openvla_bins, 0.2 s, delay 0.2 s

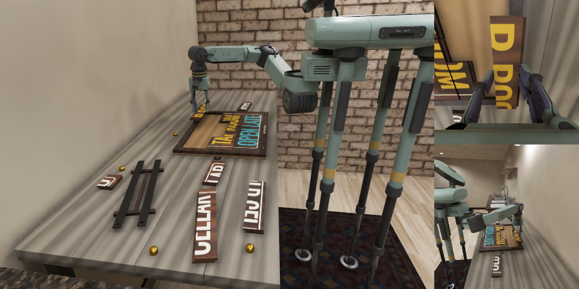R -77 -173 1319, 3 90 44, -98 -6 19, 48. Base. Camera 479, -4 -90 -42

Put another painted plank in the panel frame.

151 142 99 128 128 128 81 128 128 128
